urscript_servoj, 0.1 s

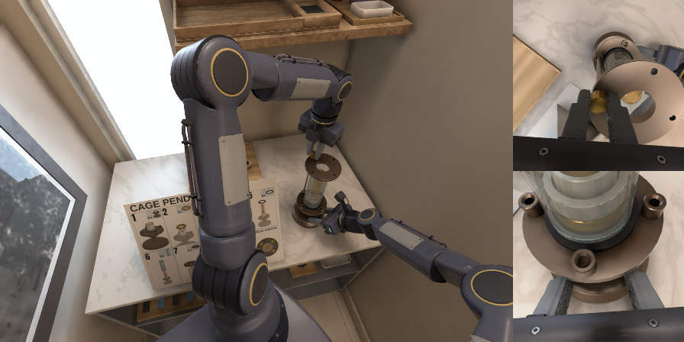R joints -18 90 24 65 4 22 -82, 453 287 768, -8 71 -70, 99 11 0, 50. L joints 30 19 21 92 -29 69 -169, 450 367 1028, 0 0 -100, 20 -98 0, 17. Torso joints 531. Base. Head 54 50. Camera 17 64 1541, 38 52 -77, 81 -59 0
servoj([-0.3163, 1.5780, 0.4220, 1.1304, 0.0612, 0.3787, -1.4257]) # right
rq_move(139) # right
servoj([0.5273, 0.3348, 0.3674, 1.5979, -0.5020, 1.2015, -2.9476]) # left
rq_move(215) # left
set_torso([0.531])
set_base([0.000, 0.000, 0.0000])
set_head([0.9401, 0.8721])

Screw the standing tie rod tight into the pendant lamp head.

servoj([-0.3223, 1.5910, 0.4124, 1.1177, 0.0584, 0.3808, -1.4233]) # right
servoj([0.5264, 0.3343, 0.3679, 1.5971, -0.5008, 1.2041, -2.9465]) # left
rq_move(192) # left
set_base([0.000, 0.000, -0.0003])
set_head([0.9373, 0.8719])
